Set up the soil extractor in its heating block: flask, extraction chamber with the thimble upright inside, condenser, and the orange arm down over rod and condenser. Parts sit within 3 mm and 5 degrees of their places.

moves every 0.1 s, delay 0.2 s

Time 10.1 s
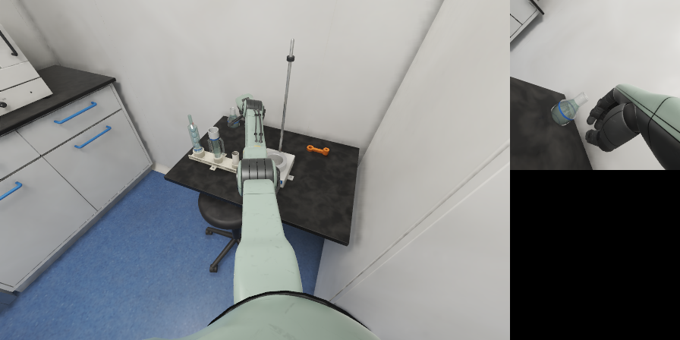C546 R493636477510587548467457584007t520542649i531567650m508568650r486548580e504598339

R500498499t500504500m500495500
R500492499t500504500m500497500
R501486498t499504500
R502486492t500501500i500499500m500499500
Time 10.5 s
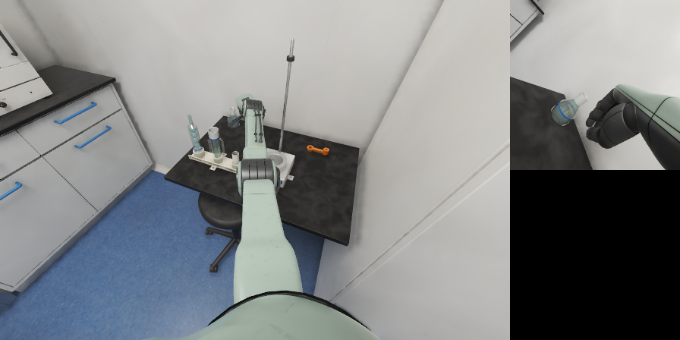C546 R493635477510587549467457584000t520546649i531562650m508562650r486548580e504599339

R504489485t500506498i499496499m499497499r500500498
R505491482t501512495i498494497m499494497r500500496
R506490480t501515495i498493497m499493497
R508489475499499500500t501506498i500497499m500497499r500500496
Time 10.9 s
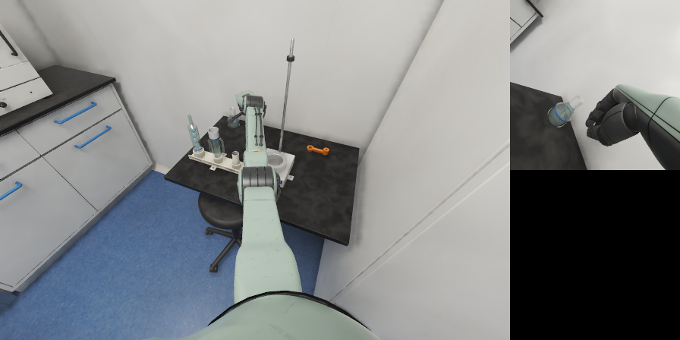C546 R494629473510587549467457584000t520549648i530561650m508561650r486548579e505608335

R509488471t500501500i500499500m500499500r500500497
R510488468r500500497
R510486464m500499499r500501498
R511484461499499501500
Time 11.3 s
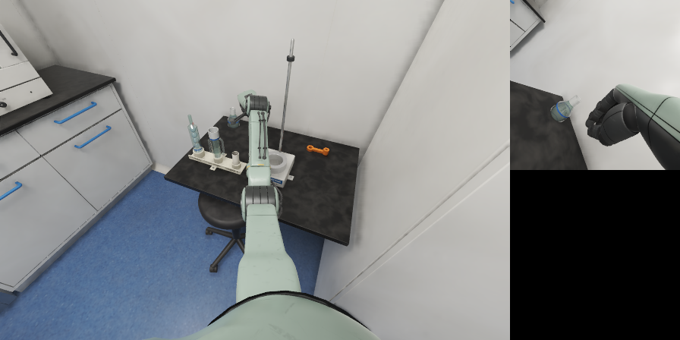C546 R497624461510587549466457584000t520549648i531561650m508560650r486548574e507621328

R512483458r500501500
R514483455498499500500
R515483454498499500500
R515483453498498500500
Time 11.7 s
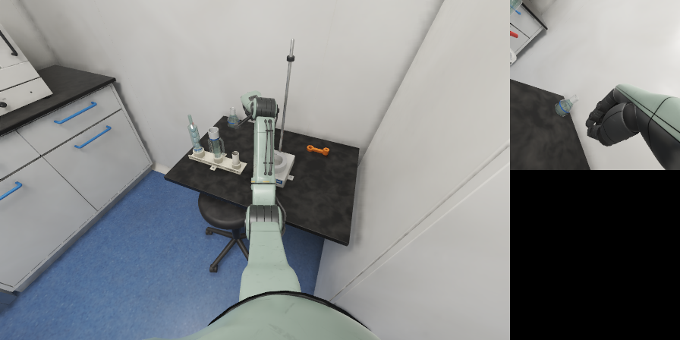C546 R502617443509587549466456583000t519549648i530561650m508561649r486549572e510631321

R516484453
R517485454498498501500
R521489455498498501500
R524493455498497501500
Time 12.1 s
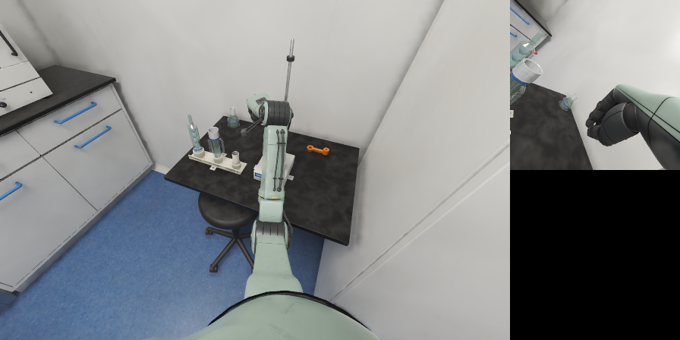C546 R508610422508587549464457583000t519549648i530561650m508561649r486549573e515638314

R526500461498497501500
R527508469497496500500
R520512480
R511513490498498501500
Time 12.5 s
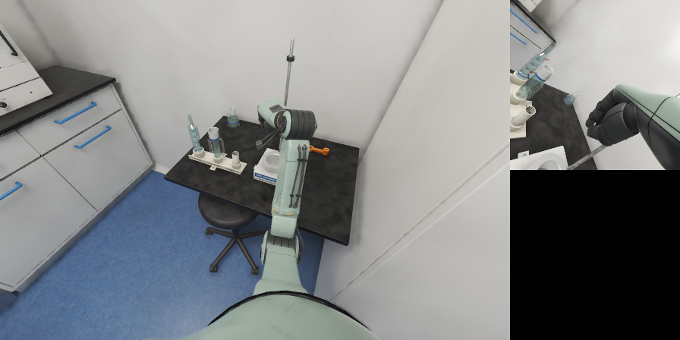C546 R518608404505587548461457581000t519549648i530561650m508561649r486549573e523643307

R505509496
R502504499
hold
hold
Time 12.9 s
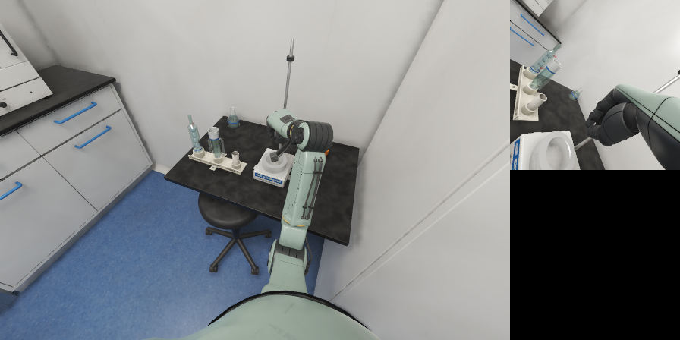C546 R523612399503588547459458581000t519549648i530561650m508561649r486549573e525645304

hold
R504497496500502500500t500501500i500500499m500501500r500500501
R509494491500504499500t500490501i501511502m501511502r500500503
R514490486500507499500t500479501i501524501m500521501r500499505
R518486481500509499500t500473500i501534501m500525500r500499506
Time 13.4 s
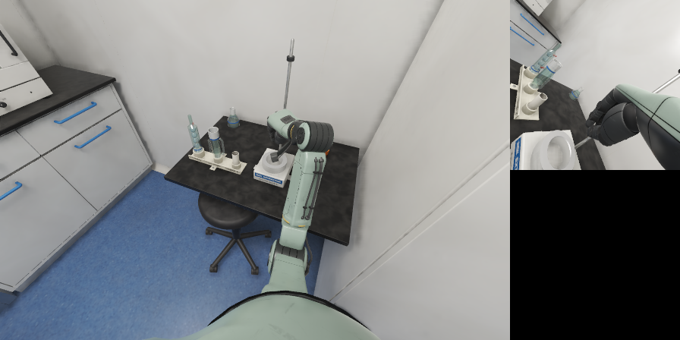C546 R524611398504588546461459582000t519549649i531562650m508562649r486549573e526645304

R520485480500509499500t500477499i499522499m500524499
R519486481500509499500i499511499
R514490486500507500500
R509494491499505500500t500498500
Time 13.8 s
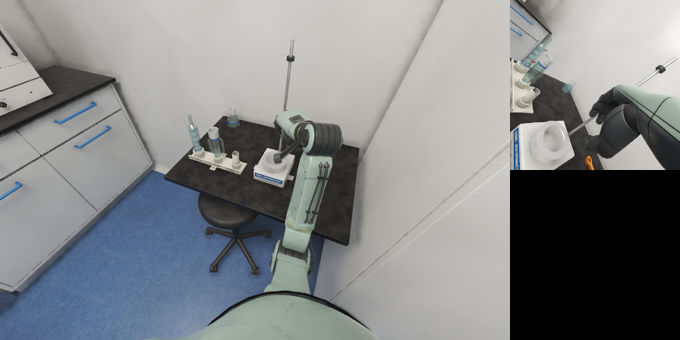C546 R532606390511588546471459586052t519521649i531593651m508590650r486548579e528644304

R505497496
hold
hold
hold
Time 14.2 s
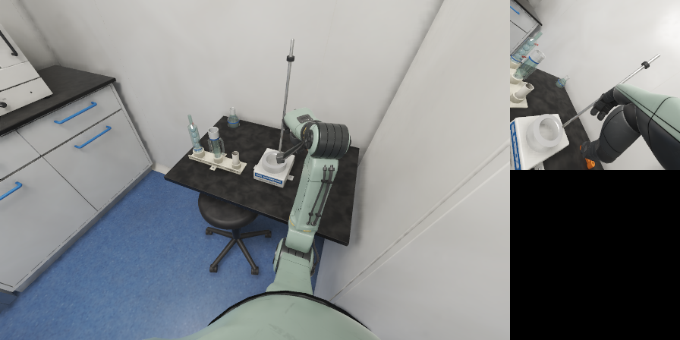C546 R536603386514588545476459588058t519517648i531594650m509595650r486548580e529643304

B501500503
B503500512
R500500500 B505500524
R499500500 B508500536
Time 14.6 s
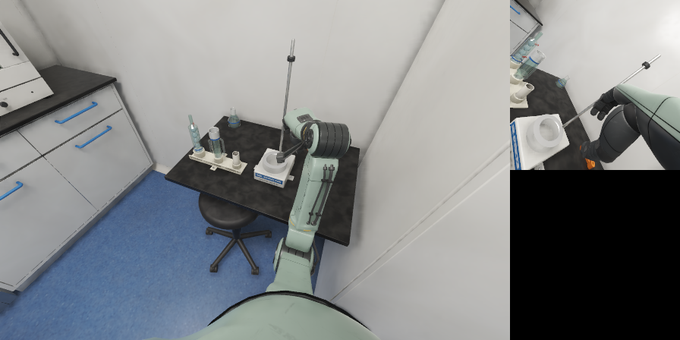C546 R536603387514588545476459588058t519517648i531594650m509595650r486548580e529643305

B510500546
R499501501 B512501553
B513501557
R499500500 B513501558
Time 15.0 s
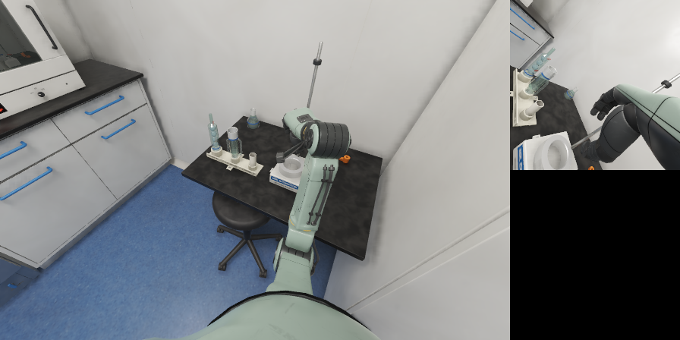C546 R536603386514588545476459588058t519517648i531594650m509595650r486548580e529643305

B513501557
B512501552
B510500545
B508500535
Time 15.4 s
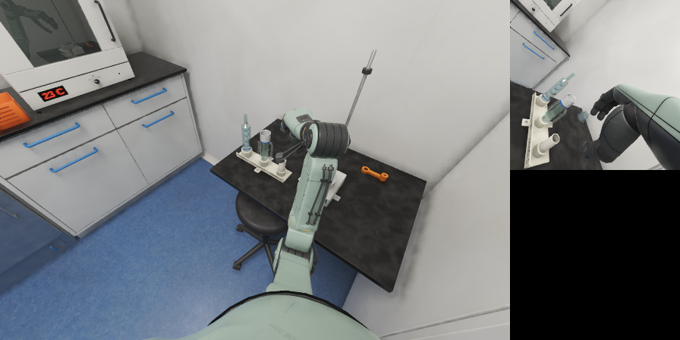C546 R535603386514588545476459588058t519517649i531594650m509595650r486548580e529643304

B506500525
R501500500 B503500512
R502500500
hold
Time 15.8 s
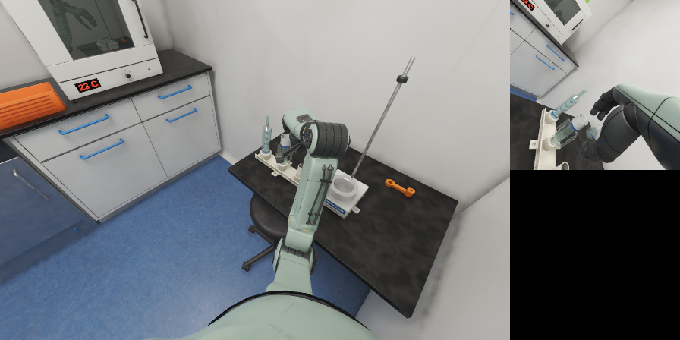C546 R536603386514588544476459588058t519517649i531594650m509595650r486548580e529643304

hold
hold
R503502507500502499500
R507503514500503498500
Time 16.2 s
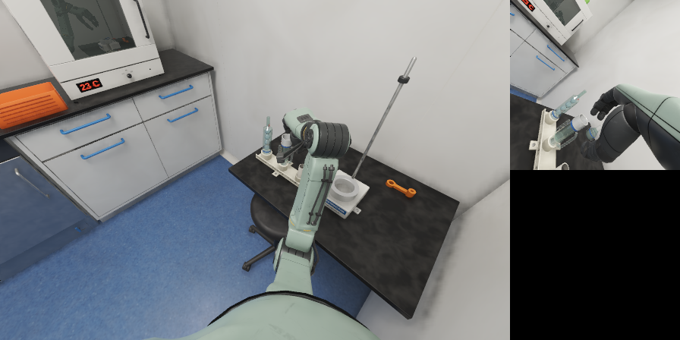C546 R536603386514588545476459588058t519517649i531594650m509595650r486548580e529643304

R511506523499505497500
R515508532499507497500
R518509538500508496500
R519511542500508496500
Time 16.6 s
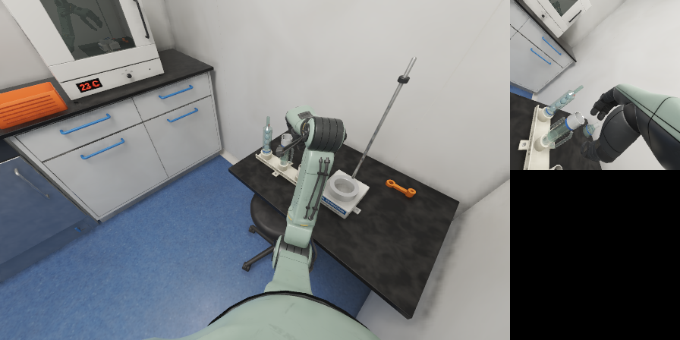C546 R541606396520588542481461590058t519517649i531594650m509595650r486548580e528642307

R520511544500507496500
R520511544500506496500
R520511544501505497500
R519512544501504497500
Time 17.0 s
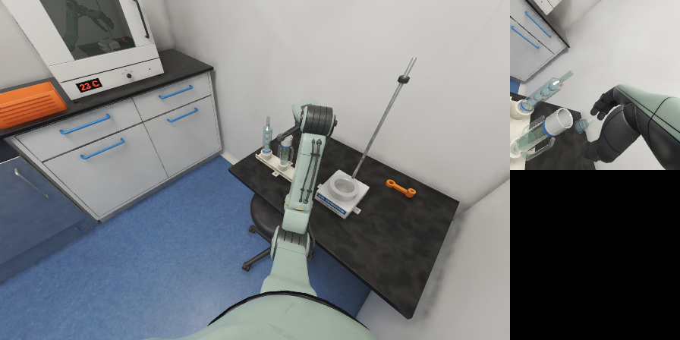C546 R550611415529588538489464593058t519517649i531594650m509595650r486548580e527636313

R519512544501504498500
R519512544501503498500
R519512543501502498500
R518512542
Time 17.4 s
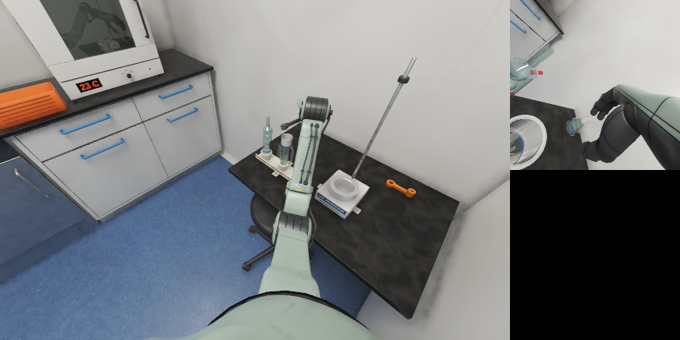C546 R559616435533587535494465593058t519517649i531594650m509595650r486548580e529628320

R516510538501501499500
R515509535
R514508532
R512508528
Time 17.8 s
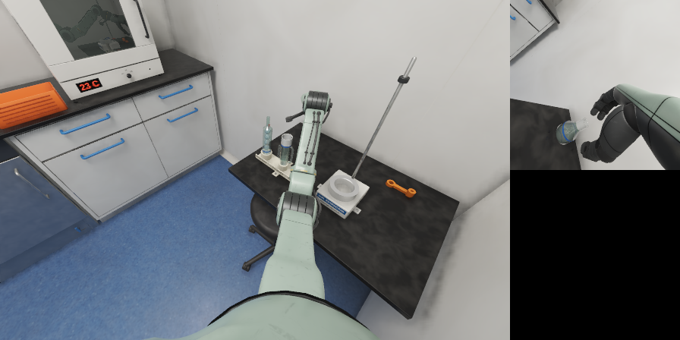C546 R567621452535587534495466594058t519517649i531594650m509595650r486548580e531615328

R511507525
R509506522
R507504517501501499500
R504502511
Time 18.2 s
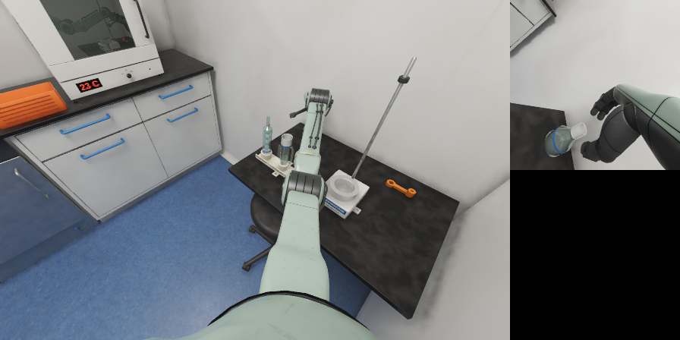C546 R572624463535587534495466594058t519517649i531594650m509595650r486548580e534601334

R501501505
hold
R500500500
hold
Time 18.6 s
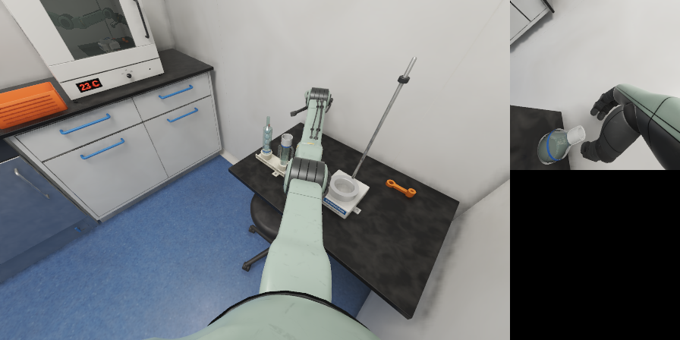C546 R573625466536587534495465594058t519517649i531594650m509595650r486548580e534596336

hold
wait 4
R499507501t500504500i500496500m500497500
R499514501t500506500i500495500m500495500
R500518500501499500500i500494500
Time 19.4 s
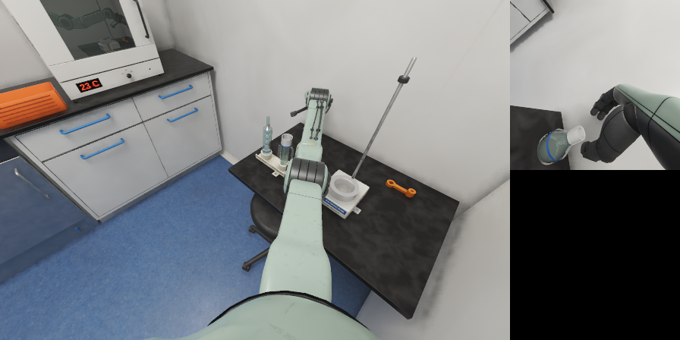C546 R573626466536587534495465594057t519518649i531594650m509594650r486548580e534596336

R500518500t500504500i500494500m500495500
R500517500t500504500i500494500m500495500
R500512500i500494500m500495500
R500507500t500504500i500494500m500495500
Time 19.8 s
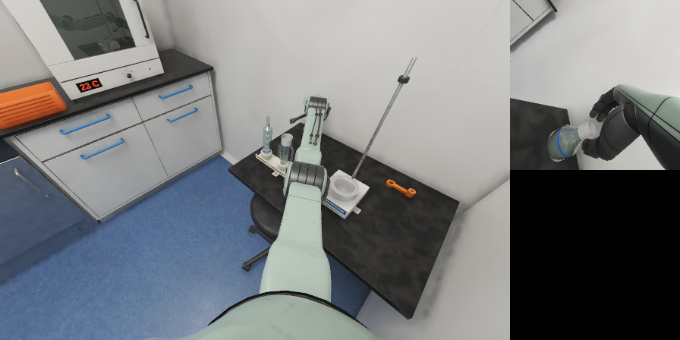C546 R573634466536586535495464593044t520524649i531586650m508588650r486548580e534599335

Rt500504500i500494500m500495500
Rt500504500i500494500m500495500
Rt500504500i500494500m500495500
Rt500504500i500494500m500495500
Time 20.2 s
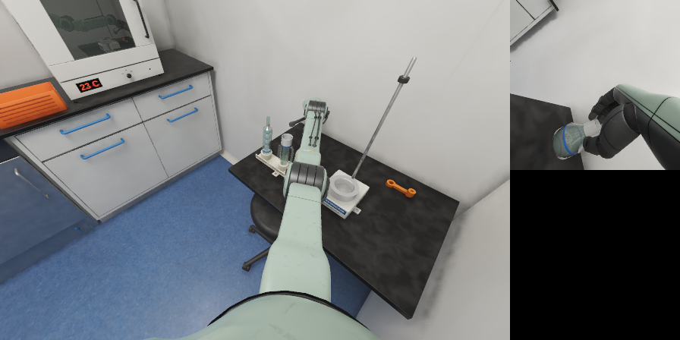C546 R573636466536586535495464593032t520529649i531578650m508581650r486548580e534599335

Rt500501500i500498499m500495500
Rt500501500i500497499m499500500
Rt500508499i499495499m500498499r500500499
Rt501514497i499493498m500496498r500500496
Rt502517496i499492498m500494498
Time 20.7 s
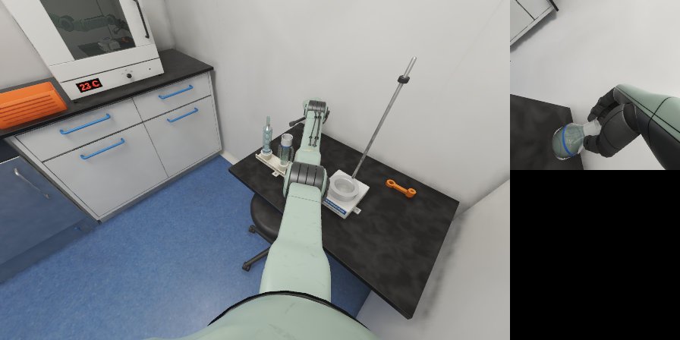C546 R573636467536586535495464593028t519530649i531575650m508578650r486548580e534599335

Ri499492497m499494497r500500496
Rt502516496i499490497m499492497r500500497
Rr500500497
Rm500493498r500501497
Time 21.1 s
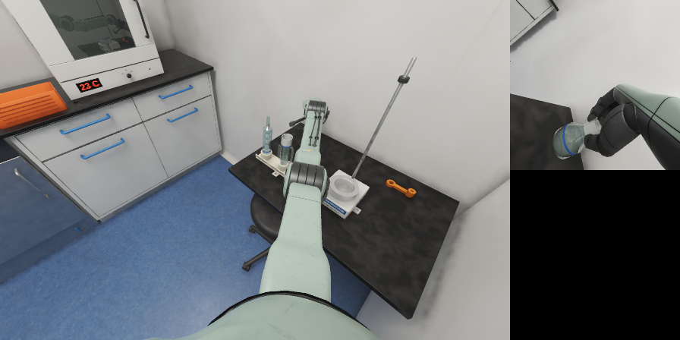C546 R573636466536586535495464593025t519532649i531574650m508577649r487549575e534599335

Rr500501497
R500498500
R500493500r500501497e500492500
R500488500e500486500
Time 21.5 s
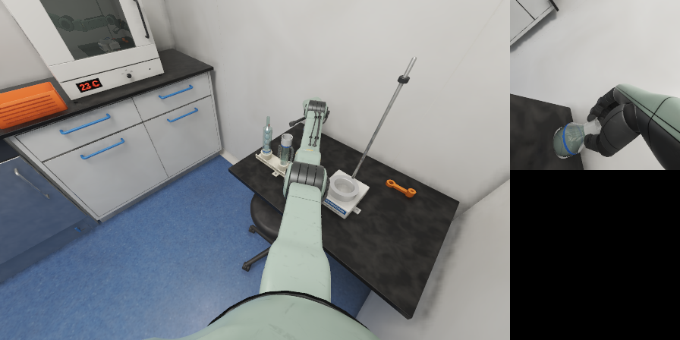C546 R573636466536586535495464593024t519532649i532574650m508577649r486550571e534599335

R500482500e500482500
R500479499r500501498e500481500
R500475500e500478500
R500473500e500477501
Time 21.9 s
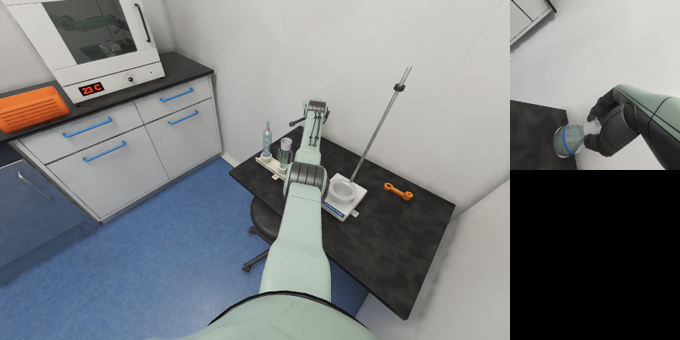C546 R573636466536586535495464593024t520532649i532573650m508576649r486551569e534599335

R500474499e500478501
R500477499e500478500
R500478500e500478500
R500478500e500477501
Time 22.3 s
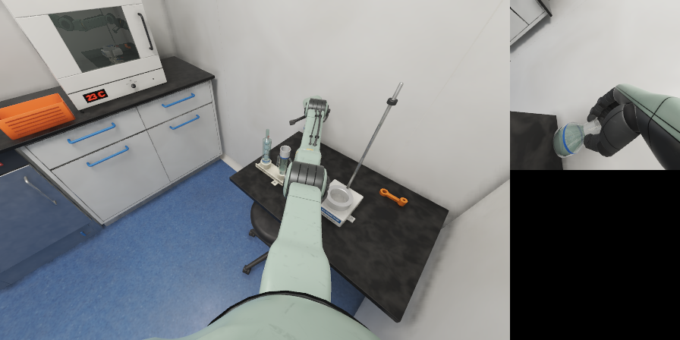C546 R573634466536586535495464593024t520532649i532573650m508576649r486551567e534599335

R499478500e500478500
R499478500e500478500
R500478500e500477500
R500478500e500477500
